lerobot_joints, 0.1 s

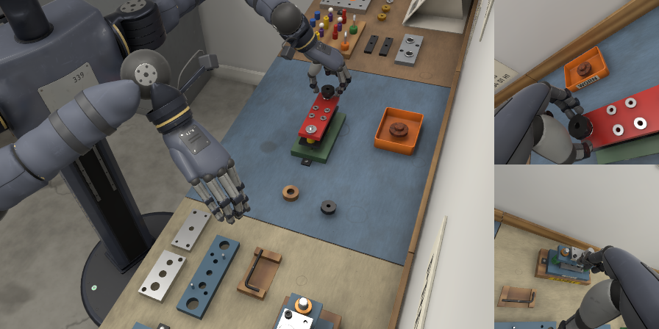R joints 103 10 -76 85 -114 97 -110, 572 37 313, 0 0 -100, 100 0 0, 96, tips 15 -12 123, 21 106 124, 4 106 125, -13 107 122, -28 104 102. L joints 94 107 -98 121 57 -64 56, 391 535 114, 0 0 -100, -83 -56 0, 40, tips 15 -19 124, 24 -74 125, 6 -74 125, -10 -41 65, -21 -39 59. Torso joints 712. Camera 1002 -218 915, -54 40 -74, 68 73 -10
{"right_j1.pos": 103.2, "right_j2.pos": 10.0, "right_j3.pos": -76.0, "right_j4.pos": 84.7, "right_j5.pos": -114.4, "right_j6.pos": 96.7, "right_j7.pos": -109.7, "right_grip.pos": 100, "right_thumb_x.pos": 14.9, "right_thumb_y.pos": -12.0, "right_thumb_z.pos": 123.1, "right_index_x.pos": 21.1, "right_index_y.pos": 105.6, "right_index_z.pos": 124.2, "right_middle_x.pos": 3.9, "right_middle_y.pos": 106.3, "right_middle_z.pos": 125.3, "right_ring_x.pos": -12.6, "right_ring_y.pos": 106.7, "right_ring_z.pos": 121.6, "right_little_x.pos": -28.2, "right_little_y.pos": 104.3, "right_little_z.pos": 102.2, "left_j1.pos": 94.4, "left_j2.pos": 107.2, "left_j3.pos": -98.0, "left_j4.pos": 121.3, "left_j5.pos": 57.3, "left_j6.pos": -64.3, "left_j7.pos": 56.0, "left_grip.pos": 42, "left_thumb_x.pos": 15.5, "left_thumb_y.pos": -18.9, "left_thumb_z.pos": 124.4, "left_index_x.pos": 23.8, "left_index_y.pos": -73.9, "left_index_z.pos": 125.4, "left_middle_x.pos": 5.8, "left_middle_y.pos": -74.2, "left_middle_z.pos": 125.0, "left_ring_x.pos": -10.2, "left_ring_y.pos": -40.5, "left_ring_z.pos": 65.1, "left_little_x.pos": -21.3, "left_little_y.pos": -38.6, "left_little_z.pos": 58.9, "t1.pos": 712.3}

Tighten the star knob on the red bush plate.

{"right_j1.pos": 103.2, "right_j2.pos": 10.0, "right_j3.pos": -76.0, "right_j4.pos": 84.7, "right_j5.pos": -114.4, "right_j6.pos": 96.6, "right_j7.pos": -109.7, "right_grip.pos": 100, "right_thumb_x.pos": 14.9, "right_thumb_y.pos": -12.0, "right_thumb_z.pos": 123.1, "right_index_x.pos": 21.1, "right_index_y.pos": 105.6, "right_index_z.pos": 124.2, "right_middle_x.pos": 3.9, "right_middle_y.pos": 106.3, "right_middle_z.pos": 125.3, "right_ring_x.pos": -12.6, "right_ring_y.pos": 106.7, "right_ring_z.pos": 121.6, "right_little_x.pos": -28.2, "right_little_y.pos": 104.3, "right_little_z.pos": 102.2, "left_j1.pos": 93.1, "left_j2.pos": 99.7, "left_j3.pos": -97.5, "left_j4.pos": 122.5, "left_j5.pos": 50.1, "left_j6.pos": -82.8, "left_j7.pos": 86.5, "left_grip.pos": 42, "left_thumb_x.pos": 15.6, "left_thumb_y.pos": -19.1, "left_thumb_z.pos": 124.4, "left_index_x.pos": 23.7, "left_index_y.pos": -74.2, "left_index_z.pos": 125.4, "left_middle_x.pos": 5.8, "left_middle_y.pos": -74.3, "left_middle_z.pos": 125.0, "left_ring_x.pos": -10.2, "left_ring_y.pos": -40.5, "left_ring_z.pos": 65.3, "left_little_x.pos": -21.4, "left_little_y.pos": -38.7, "left_little_z.pos": 59.4, "t1.pos": 712.3}
